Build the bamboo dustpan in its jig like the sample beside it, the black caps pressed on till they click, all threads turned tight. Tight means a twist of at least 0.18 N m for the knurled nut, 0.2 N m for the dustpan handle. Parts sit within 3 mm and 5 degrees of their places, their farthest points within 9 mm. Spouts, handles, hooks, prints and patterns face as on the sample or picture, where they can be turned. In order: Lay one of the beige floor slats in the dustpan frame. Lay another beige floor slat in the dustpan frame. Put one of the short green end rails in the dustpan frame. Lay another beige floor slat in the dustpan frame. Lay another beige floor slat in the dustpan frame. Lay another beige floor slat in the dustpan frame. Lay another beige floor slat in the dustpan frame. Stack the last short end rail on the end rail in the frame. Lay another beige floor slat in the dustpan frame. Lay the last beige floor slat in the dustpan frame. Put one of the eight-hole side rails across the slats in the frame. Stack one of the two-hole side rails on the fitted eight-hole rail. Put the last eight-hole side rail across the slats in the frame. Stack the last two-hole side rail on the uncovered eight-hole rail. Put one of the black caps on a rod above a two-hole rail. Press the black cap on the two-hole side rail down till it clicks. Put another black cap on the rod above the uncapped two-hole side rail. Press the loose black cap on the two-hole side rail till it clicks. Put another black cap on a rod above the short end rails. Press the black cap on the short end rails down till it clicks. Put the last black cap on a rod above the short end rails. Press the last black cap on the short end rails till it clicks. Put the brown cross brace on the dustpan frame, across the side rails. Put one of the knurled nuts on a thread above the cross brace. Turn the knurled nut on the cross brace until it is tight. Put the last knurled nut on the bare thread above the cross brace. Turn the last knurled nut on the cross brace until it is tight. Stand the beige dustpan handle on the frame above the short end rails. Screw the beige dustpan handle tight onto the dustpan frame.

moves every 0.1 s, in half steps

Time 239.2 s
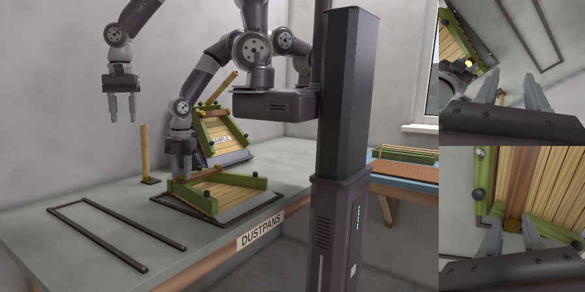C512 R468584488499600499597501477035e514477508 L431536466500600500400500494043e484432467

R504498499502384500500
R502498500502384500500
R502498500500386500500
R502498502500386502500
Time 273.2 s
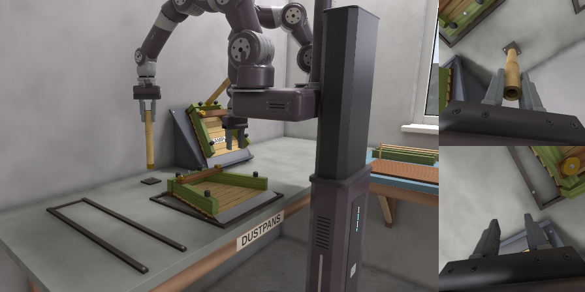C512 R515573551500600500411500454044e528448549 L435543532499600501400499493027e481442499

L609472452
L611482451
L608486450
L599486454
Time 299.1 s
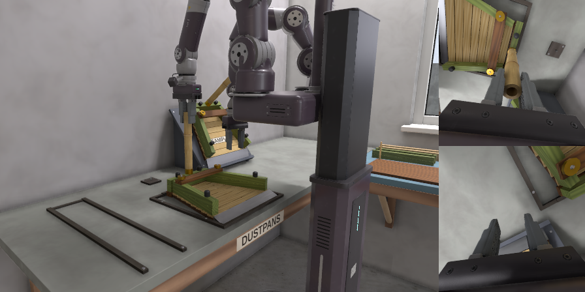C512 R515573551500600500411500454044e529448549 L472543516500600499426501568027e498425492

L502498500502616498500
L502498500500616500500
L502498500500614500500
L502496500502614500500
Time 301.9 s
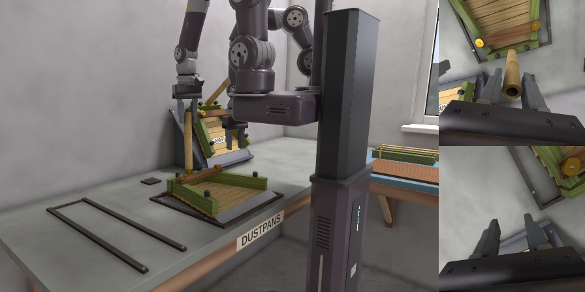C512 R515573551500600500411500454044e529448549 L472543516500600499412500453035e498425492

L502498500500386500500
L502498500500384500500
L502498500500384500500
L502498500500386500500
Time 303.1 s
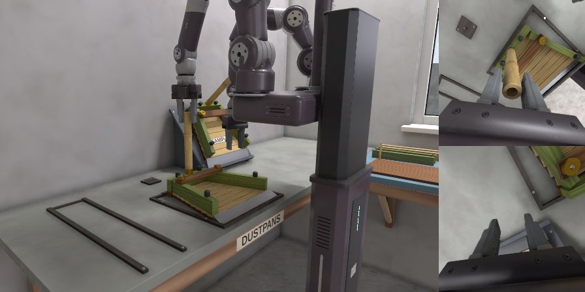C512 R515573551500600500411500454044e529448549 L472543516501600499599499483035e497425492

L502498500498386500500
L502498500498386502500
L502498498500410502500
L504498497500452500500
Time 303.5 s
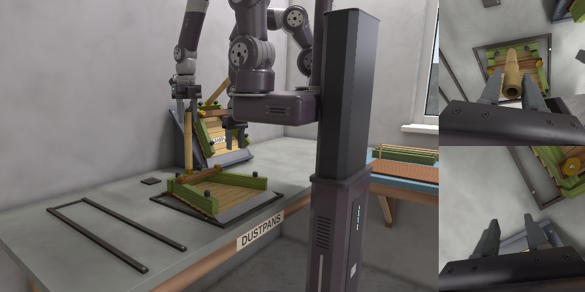C512 R515573551500600500411500454044e529448549 L472543516501600500586499551035e497425492

L504500499500486500500
hold
L502498500500502500485
hold
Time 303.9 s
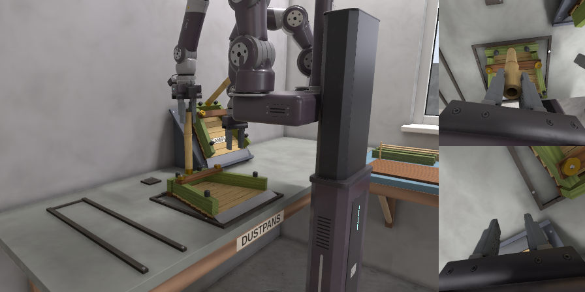C512 R515573551500600500411500454044e529448549 L472543516501600499585499552027e497425492

hold
hold
L502498500500524500500
L502498500500568500504
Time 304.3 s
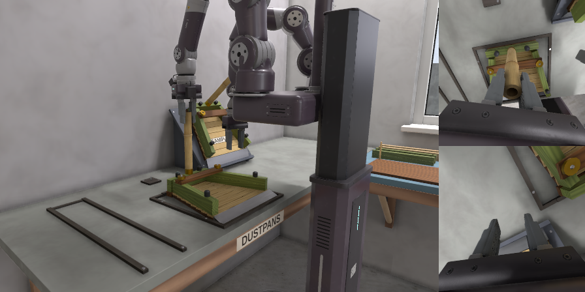C512 R515573551500600500411500454044e529448549 L472543516501600499591500541027e497425492

L502498500502602500500
L502498500502614500500
L502498500502614500500
L502498500502614498500
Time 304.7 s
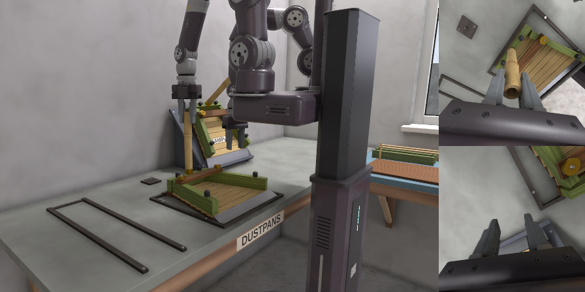C512 R515573551500600500411500454044e529448549 L472543516500600499593499463027e497425492

L502498500502616498500
L502498500500616498500
L502498500500614498500
L502498500500614500500
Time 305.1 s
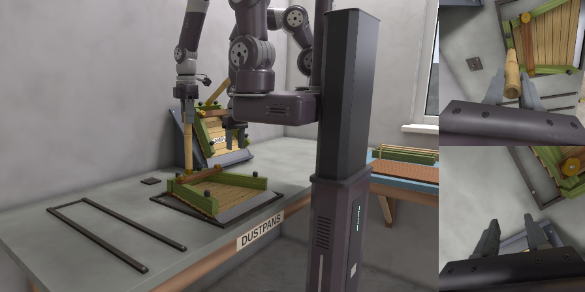C512 R515573551500600500411500454044e529448549 L472543516501600499536499407027e497425492

L502498500500616500500
L502498500500616500500
L502498500500616500500
L502498500500616500500
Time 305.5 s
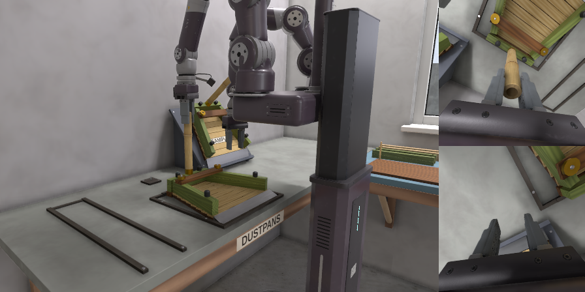C512 R515573551500600500411500454044e529448549 L472543516500600499456499410027e497425492

L502496500500614500500
L502496500500614500500
L502496500500616500500
L502496500500616500500
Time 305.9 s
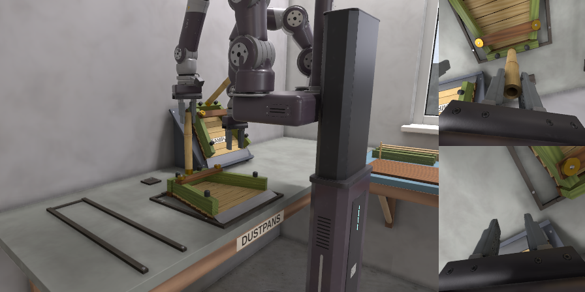C512 R515573551500600500411500454044e529448549 L472543516500600499404500472027e498425492

L502496500500614500500
L502496500500614500500
L502496500500616500500
L502496500500616498500e503502495
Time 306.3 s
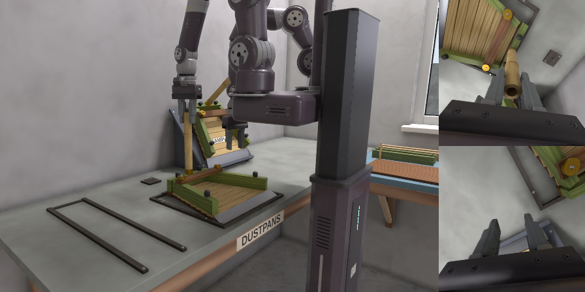C512 R515573551500600500411500454044e529448549 L472543516500600499414500551027e497425492

L502496500500616498500
L502496500502616500500
L504498499500466500500
hold
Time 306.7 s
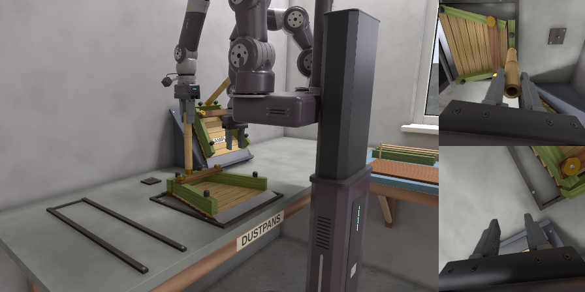C512 R515573551500600500411500454044e529448549 L472543516500600500428500569027e498425492

hold
hold
hold
L504500499500514500490
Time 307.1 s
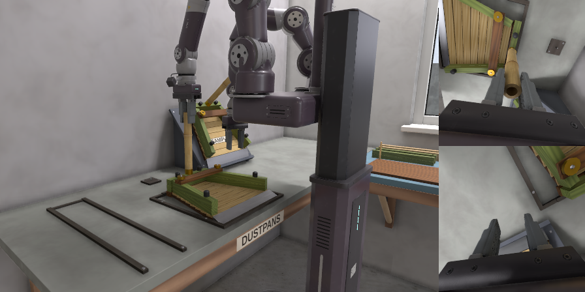C512 R515573551500600500411500454044e529448549 L472543516500600500423500564027e498425492

L504500499500524500500
L504500499498518500500
hold
hold
L504500497500502500500
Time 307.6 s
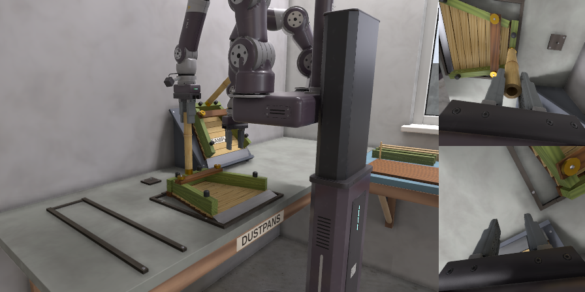C512 R515573551500600500411500454044e529448549 L472543516500600499430500572026e498425492

hold
hold
hold
L504500499500524500500
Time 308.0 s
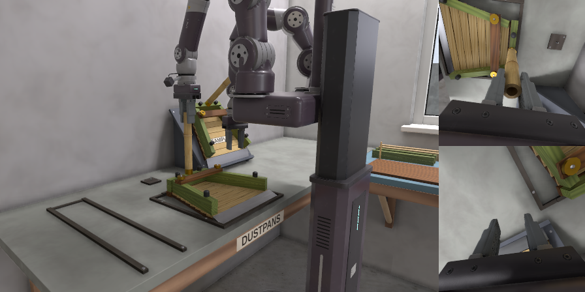C512 R515573551500600500411500454044e529448549 L472543516500600500431500572026e498425492

L504500499500542500500
L504500499500534500500
L504500499500516500500
hold
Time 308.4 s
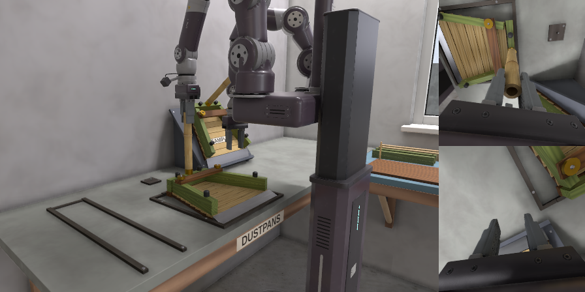C512 R515573551500600500411500454044e529448549 L472543516500600500447500585026e498425492

hold
L502500498500510500500
L502500498500516500500
hold
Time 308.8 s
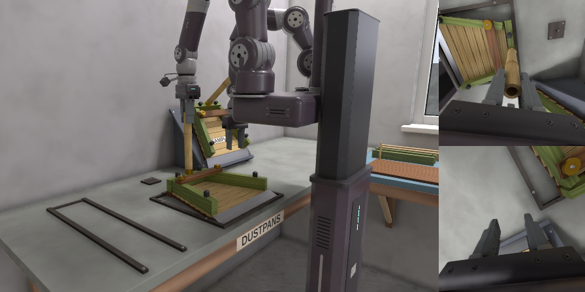C512 R515573551500600500411500454044e529448549 L472543516500600500451500587026e498425492

L504500499500506500500
hold
hold
L504500497500502500513
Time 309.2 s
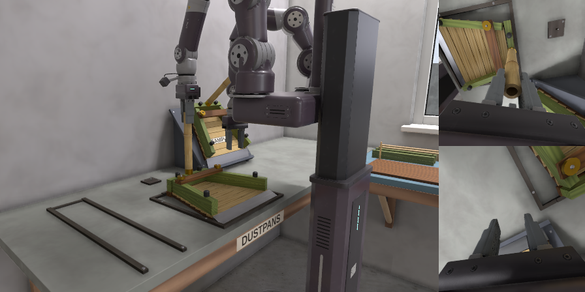C512 R515573551500600500411500454044e529448549 L472543516500600500453500588026e498425492

hold
L502500500
hold
L502496500
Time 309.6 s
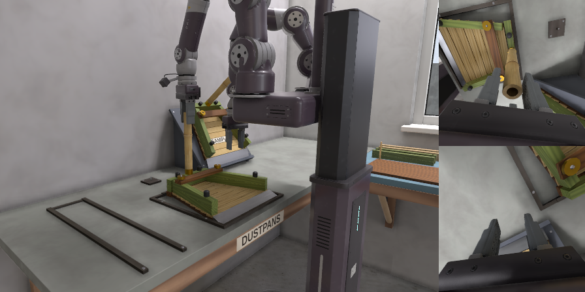C512 R515573551500600500411500454044e529448549 L472543516500600500453500588039e498425492

L502488500
L502476500
L502456500
L503436495500500500520
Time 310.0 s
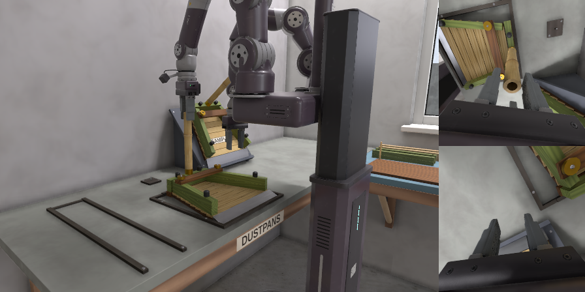C512 R515573551500600500411500454044e529448549 L472538516500600500453500588039e500423489

L504426479
L506428458
L506446436
L505466424
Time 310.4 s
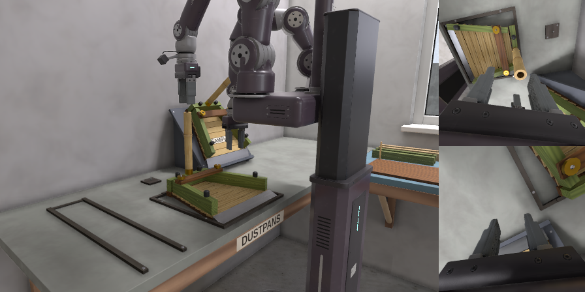C512 R515573551500600500411500454044e529448549 L472525508500600500453500588059e510416478

L506484427
L504492440
L504496458
L503498473
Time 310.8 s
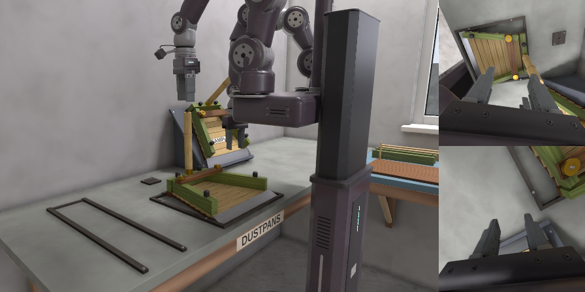C512 R515573551500600500411500454044e529448549 L473522496500600500453500588059e516415472

hold
L503498495
hold
hold
